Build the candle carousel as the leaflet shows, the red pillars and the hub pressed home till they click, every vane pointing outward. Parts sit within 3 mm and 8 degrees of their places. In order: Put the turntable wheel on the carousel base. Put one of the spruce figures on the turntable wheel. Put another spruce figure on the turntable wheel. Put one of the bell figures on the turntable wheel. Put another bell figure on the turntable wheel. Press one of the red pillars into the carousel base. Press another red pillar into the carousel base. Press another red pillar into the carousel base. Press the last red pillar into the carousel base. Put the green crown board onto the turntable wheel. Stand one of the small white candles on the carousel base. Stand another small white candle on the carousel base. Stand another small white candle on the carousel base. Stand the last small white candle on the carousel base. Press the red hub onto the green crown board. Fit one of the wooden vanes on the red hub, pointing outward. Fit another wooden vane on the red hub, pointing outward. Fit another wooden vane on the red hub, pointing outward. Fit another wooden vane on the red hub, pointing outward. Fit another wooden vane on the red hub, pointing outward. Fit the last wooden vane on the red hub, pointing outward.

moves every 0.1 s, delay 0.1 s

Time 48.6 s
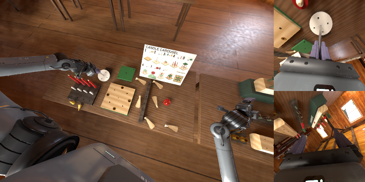C569 R666629272589531532485452587094e598625172 L420666359523588541452474584009e362557288 E530569

hold
hold
L500490500
L501479499500501500500e503476499
L505473497499506500500e504472499
L510476490498511501500e504475498
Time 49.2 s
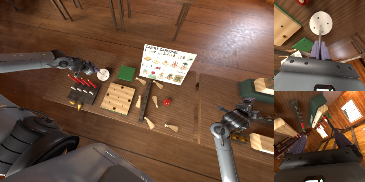C569 R666629272589531532485452587094e598625172 L420658358525589538456475586009e364549287 E530569

L515483483497515501500
L520492477496517500500
L522496475496518500500
L522498475497518501500
L523498474497519502500
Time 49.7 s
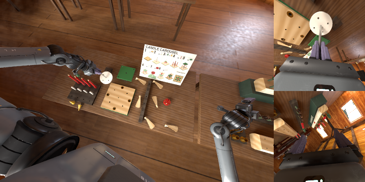C569 R666629272589531532485452587094e598625172 L432653344533592521489481598009e365545287 E530569

L522498474496519502500
L522498475496518501500e501507505
L522498474497518502500e503510507
L521498474497518503500e503515508
L521498475497518502500e505512510
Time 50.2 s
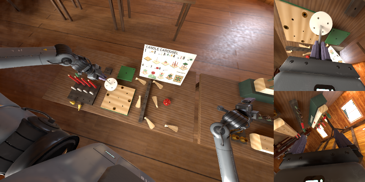C569 R666629272589531532485452587094e598624172 L443652331533594504522488597009e366550291 E530569

L520498476497518502500e513497515
L520498475497518503500
L521497475498518503500
L521497475498518503500
L519499476498517503500
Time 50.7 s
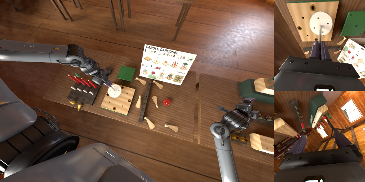C569 R666629272590531532485452587094e598625172 L454652317526596489554495584009e378542301 E530569

L518502478498517503500
L513508484499514503500
L507512490499511502500
L503511496499506501500
L500507499500502501500
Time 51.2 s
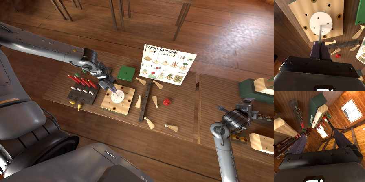C569 R666629272589531532485452587094e598624172 L460656309518596481572500569009e393538310 E530569

L500503500
L500501500
hold
hold
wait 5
L500501500
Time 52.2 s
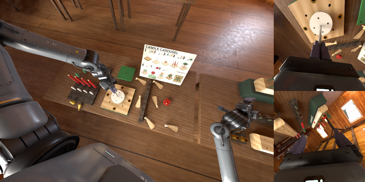C569 R666629272589531532485452587094e598625172 L460657309518597481572500569009e394538311 E530569

L500502500
L500503500
L500504500
L500504500
L500503501
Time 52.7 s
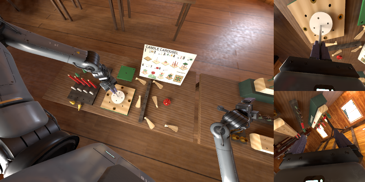C569 R666629272589531532485452587094e598625172 L460660309518597481572500569009e395539311 E530569

hold
hold
hold
L500502500
L500505500
L500506500
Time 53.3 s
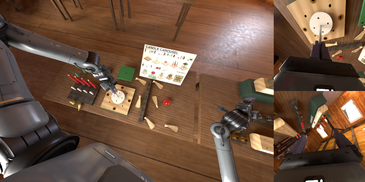C569 R666629272589531532485452587094e598625172 L460661309518597481572500569009e396540312 E530569

L500504500
hold
hold
L500500500500500500534
hold
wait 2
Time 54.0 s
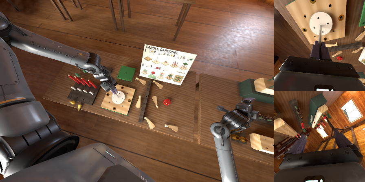C569 R666629272589531532485452587094e598625172 L460662309518597481572500569022e396541313 E530569

hold
hold
hold
hold
L497489502
L495477505
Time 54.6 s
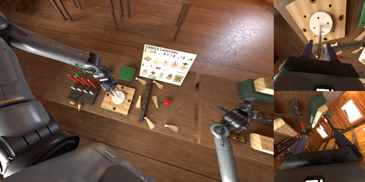C569 R666629272589531532485452587094e598625172 L459660309518597481572500569043e395540312 E530569

L493466508
L489461509499498500500
R500500500500501500500 L479470513499493499500
L469485516499488499500
L463496517498486498500
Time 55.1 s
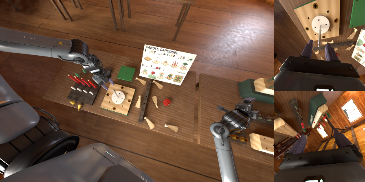C569 R666629272590531532486452587094e598625173 L450645315521596482565500576043e378537299 E530569

L460502517498485498500e467516473
L458506517498485498500e482497477
L455506520499484498500e488486478
L452505522499483498500e491486480
L450505521499482498500
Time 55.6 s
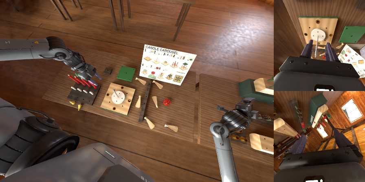C569 R666629272590531532486452587094e598625173 L426647326531594487539500592043e367537286 E530569

L450506521499482498500
L450506522499482498500
L450506523500482497500
L450505523500482497500
L450505522500482498500
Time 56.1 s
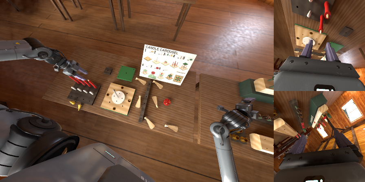C569 R666629272590531532486452587094e598625173 L399650339538592498506500600043e363536280 E530569

L451506522500482498500
L451506523501482497500
L450505523501482497500
L450507523501483498500e497516504
L451510523501483498500e498519506
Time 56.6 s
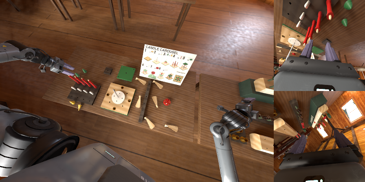C569 R666629272590531532486452587094e598625173 L371653352542590512472500596043e360544280 E530569

L453517521501482498500
L457526520502482497500
L464536518502482498500
L473544514502482498500
L482544510502483498500
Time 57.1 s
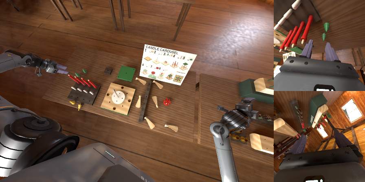C569 R666629272590531532486452587094e598625173 L349669362539588528442501581043e360564284 E530569

L491539506502486499500
L496529504502491500500
L499518502501495500500
L500509500
hold
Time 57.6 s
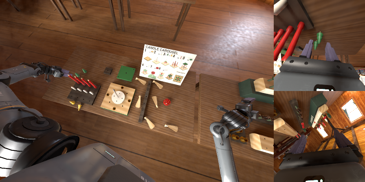C569 R666629272590531532486452587094e598625173 L346682363536587535430501571043e362575286 E530569

L500501500
hold
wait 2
L503507504
L506515507
L510521509501500500500
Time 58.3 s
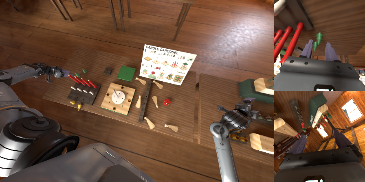C569 R666629272590531532486452587094e598625173 L347685365536587535430500571043e363579287 E530569

L510523510
L509522510
L508518509
L505512505
L503507503
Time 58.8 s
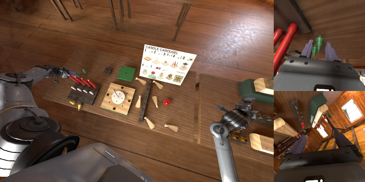C569 R666629272590531532486452587094e598625173 L352696369536586536430500572043e370591291 E530569

L500504501
hold
L500500500
hold
hold
L500500500500500500475
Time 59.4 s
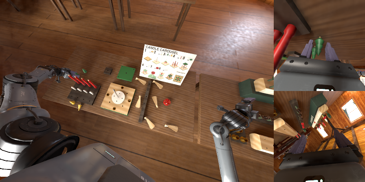C569 R666629272590531532486452587094e598625173 L352697370536586536430500571043e371592291 E530569

hold
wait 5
L500500500500500500494
hold
hold
L501490503
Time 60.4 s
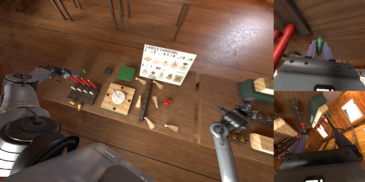C569 R666629272590531532486452587094e598625173 L352697370536586536430500571024e371592291 E530569

L502479507500501500500
L502465509500502500500
L505457508500504500500
L511455503500505500500
L522460498500506500500
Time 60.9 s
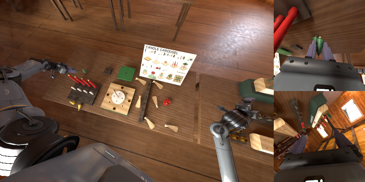C569 R666629272590531532486452587094e598625173 L356678373537586534434499575024e365576290 E530569

L536471494499506500500
L547483493499506499500
L553492493500506499500
L553495492500506500500
L552495490500506500500
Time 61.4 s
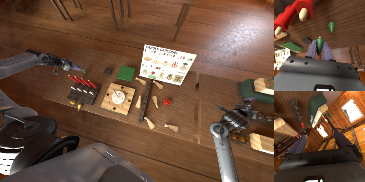C569 R666629272590531532486452587094e598625173 L380669369540586530442499582024e360565284 E530569

L552495487500506500500
L550495483500506500500
L547495477500506500500
L544495471500506500500
L541495467500505500500
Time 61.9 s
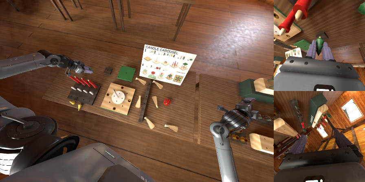C569 R666629272590531532486452587094e598625173 L407666358543587525452498588024e358560281 E530569

L537496462500506499500e495492490
L532496458499506499500e494491488
L528496455500506500500e495489488
L525497453500506500500e496490488
L526499453500506500500
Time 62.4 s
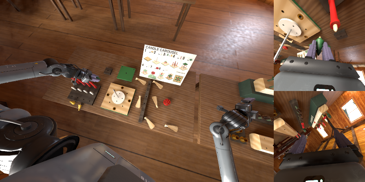C569 R666630272590531532486452587094e598625173 L424664334545587521461498592024e356555275 E530569

L528504455500506500500
L530512460499506500500
L533521466499506500500
L533530476500505500500
L531535485500505500500
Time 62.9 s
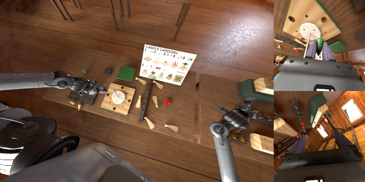C569 R666629272590531532486452587094e598624173 L441673314547587515472498596024e358561280 E530569

L524532493500505500500
L517526499500504500500
L510517501
L505510501
hold
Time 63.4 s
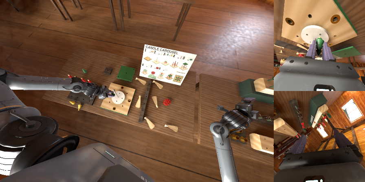C569 R666629272590531532486452587094e598624173 L450685313548587512477499597024e363573288 E530569

L500501500
hold
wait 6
L500503500
L500506501
L500506501501500500500
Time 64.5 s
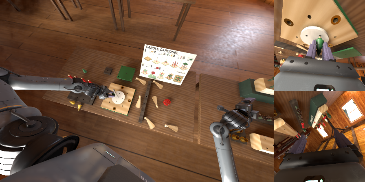C569 R666629272590531532486452587094e598624173 L450687313548587512477499597024e363574289 E530569

L500504500
L500504500
L500504500
hold
hold
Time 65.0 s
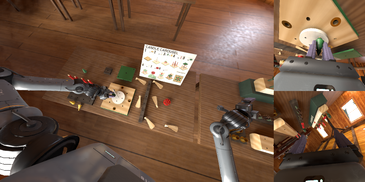C569 R666629272590531532486452587094e598624173 L450689313548587513477498597024e364575289 E530569

hold
L500502500
L500505500
L500505500
L500503500
hold
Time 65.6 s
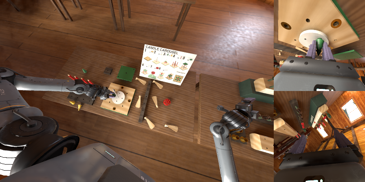C569 R666629272590531532486452587094e598624173 L450690313548587513477498597024e364576289 E530569

hold
L500500500500500500520
hold
hold
hold
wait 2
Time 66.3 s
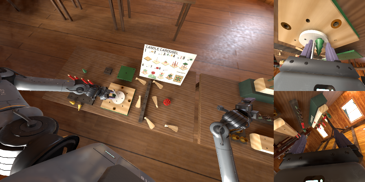C569 R666629272590531532486452587094e598624173 L450690313548587513477498597044e364576289 E530569

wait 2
L495491499
L490481498500500501500
L484474499499502502500
L481473502499504504500
L483481513499506507500
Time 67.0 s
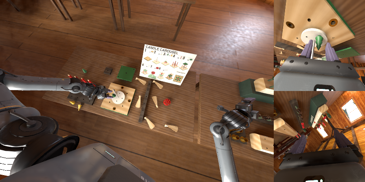C569 R666629272590531532486452587094e598624173 L445682312546588512479498598044e360567285 E530569

L486491525498509510500
L487497535498511512500
L486501540498512513500
L486502541499512514500
L486502542500512514500
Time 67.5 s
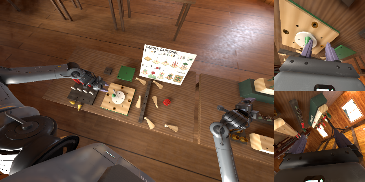C569 R666629272590531531486452587094e598624173 L435678331526597502500498600044e366573292 E530569

L485502542500513514500
L483502541501513515500e527515525
L479502539502512515500e525509522
L474502538503512514500
L469502534504513514500
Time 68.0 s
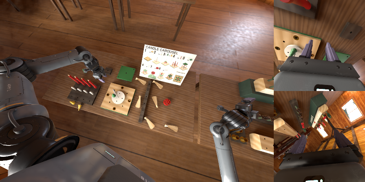C569 R666629272590531531486452587094e598625173 L425679353501600501524499597044e378580303 E530569

L465501530504513514500
L461501526505513514500
L458501523506512514500
L456501517506512514500
L455500514507513513500
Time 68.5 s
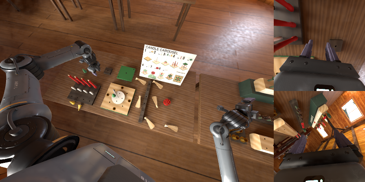C569 R666629272590531532486452587094e598625173 L406679366479597512545499589044e380580305 E530569

L454500512507513512500
L455500511508512512500
L458501511508512511500
L461503510508511510500
L471508508507509508500
